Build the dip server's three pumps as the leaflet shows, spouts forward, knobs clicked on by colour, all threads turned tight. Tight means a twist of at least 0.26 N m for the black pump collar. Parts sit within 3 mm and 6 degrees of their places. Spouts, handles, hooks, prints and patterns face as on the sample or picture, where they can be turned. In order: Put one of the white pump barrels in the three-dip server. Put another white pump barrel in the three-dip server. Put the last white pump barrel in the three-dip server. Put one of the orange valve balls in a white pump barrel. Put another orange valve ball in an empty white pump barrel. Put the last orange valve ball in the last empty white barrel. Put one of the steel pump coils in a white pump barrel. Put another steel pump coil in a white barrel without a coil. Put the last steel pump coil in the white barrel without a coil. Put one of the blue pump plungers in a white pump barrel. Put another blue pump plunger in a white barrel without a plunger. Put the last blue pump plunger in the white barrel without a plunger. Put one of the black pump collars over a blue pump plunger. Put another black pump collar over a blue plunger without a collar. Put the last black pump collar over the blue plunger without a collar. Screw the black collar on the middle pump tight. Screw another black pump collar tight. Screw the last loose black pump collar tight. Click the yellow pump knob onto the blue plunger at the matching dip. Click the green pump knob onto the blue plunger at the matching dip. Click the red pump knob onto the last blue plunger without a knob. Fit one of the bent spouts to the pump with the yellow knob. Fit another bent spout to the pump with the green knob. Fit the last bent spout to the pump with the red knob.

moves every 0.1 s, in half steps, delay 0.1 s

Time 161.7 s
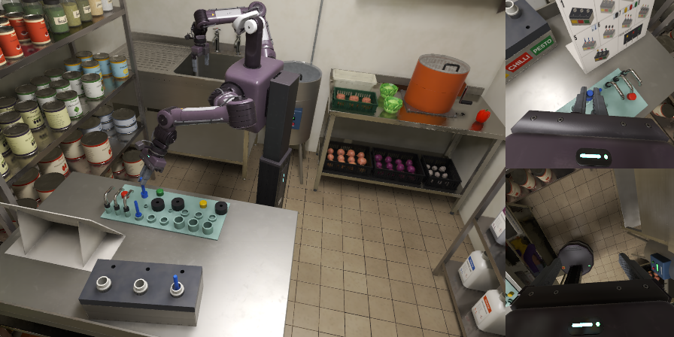C539 R437693707500600500544500590110e511617711 L404722491455582464436499577011e498639489

hold
hold
hold
hold
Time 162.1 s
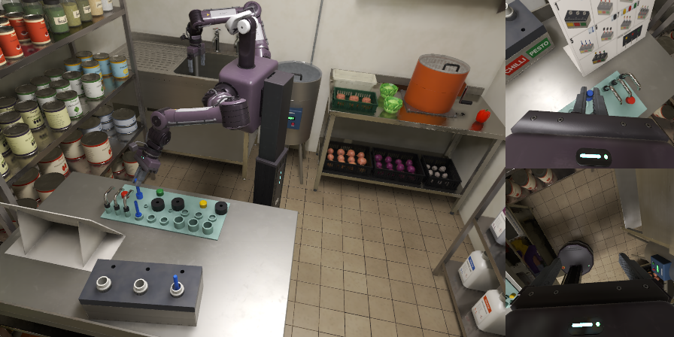C539 R434693706500600500544500590110e510617712 L401723490456582464436499577011e497639489

hold
hold
hold
L508496499
